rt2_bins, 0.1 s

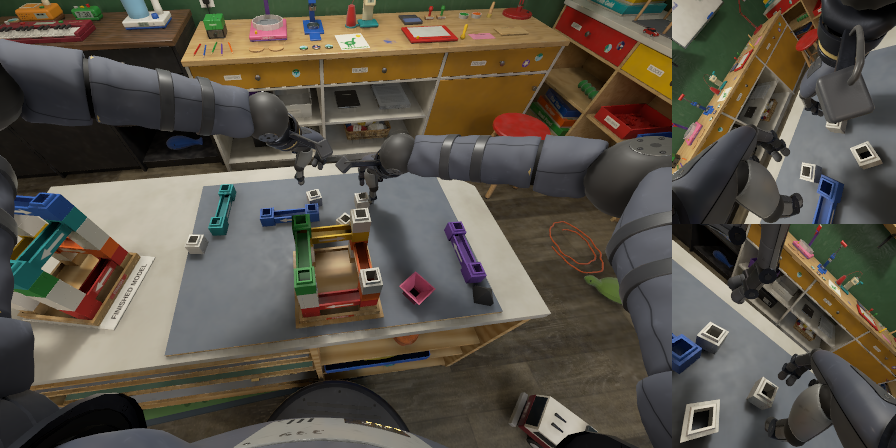R 636 -45 85, -1 0 -100, 97 24 -1, 51, tips 15 13 124, 24 80 125, 6 80 126, -10 40 66, -21 39 59. L 609 100 165, 4 9 -100, -89 46 1, 51, tips 15 -13 124, 23 -80 125, 7 -80 125, -10 -40 66, -22 -39 59. Base. Head 4 53. Camera 124 6 610, 60 4 -80, 7 -100 0

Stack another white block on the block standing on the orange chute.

0 130 131 124 128 128 128 118 128 128 128 128 128 128 128 128 128 128 128 128 128 128 128 133 128 122 125 129 109 119 128 128 128 128 128 128 128 128 128 128 128 128 128 128 128 128 128 128 128 128
